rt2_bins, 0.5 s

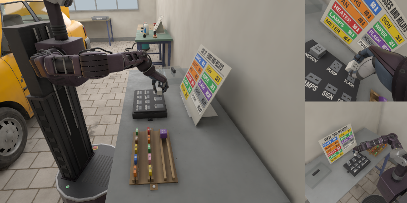R 531 39 109, 0 0 -100, 96 29 0, 23, tips 13 19 105, 20 55 105, 5 54 106, -8 36 47, -18 35 42. Base. Camera 698 -755 526, -22 83 -51, 97 24 -2

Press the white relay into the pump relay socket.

0 121 148 107 128 128 128 227 128 128 128 128 128 128 128 128 128 128 128 128 128 128 128 128 128 128
